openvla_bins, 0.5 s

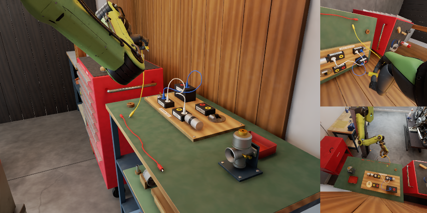R -50 -255 1032, 92 20 35, -38 18 90, 0, tips 17 36 105, 18 58 107, 6 45 63, -10 43 55. Base. Camera 518, -3 -93 -38

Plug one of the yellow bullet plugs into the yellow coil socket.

127 128 128 128 128 128 0 128 128 128 128 128 128 128 128 128 128 128 128 119 128 140
